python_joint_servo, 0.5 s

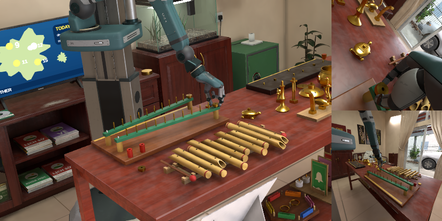R joints -81 64 94 -16 0, 135 595 872, 0 0 -100, 15 99 0, 11, tips 14 28 124, 16 66 125, 7 44 70. Torso joints 801. Base. Camera 1891 1069 1551, -87 -34 -36, -33 94 -10
arm.servo_j([-1.420, 1.126, 1.643, -0.272, 0.003])
arm.gripper.move(0.011)
arm.move_thumb(0.014, 0.028, 0.124)
arm.move_index(0.016, 0.066, 0.125)
arm.move_middle(0.007, 0.044, 0.070)
torso.move(0.801)
base.move(0.000, 0.000, 0.000)

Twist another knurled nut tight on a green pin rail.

arm.gripper.move(0.017)
arm.move_thumb(0.008, 0.025, 0.123)
arm.move_index(0.023, 0.069, 0.125)
